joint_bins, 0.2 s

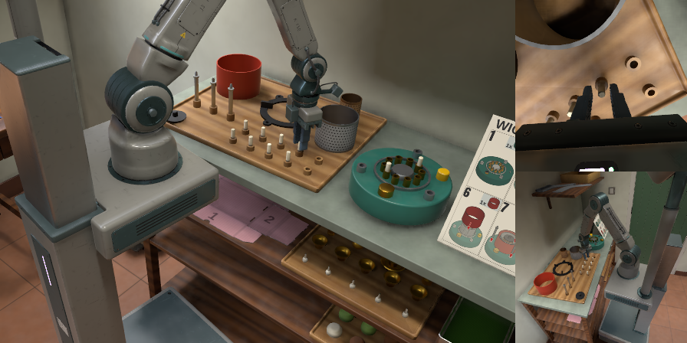R joints 10 33 -6 121 8 26 -1, 470 -114 51, 0 0 -100, -36 -93 0, 25. Torso joints 585. Base. Camera -450 -823 786, 59 55 -59, 71 -71 4

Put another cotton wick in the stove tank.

128 129 128 128 128 128 128 59 128 128 128 128
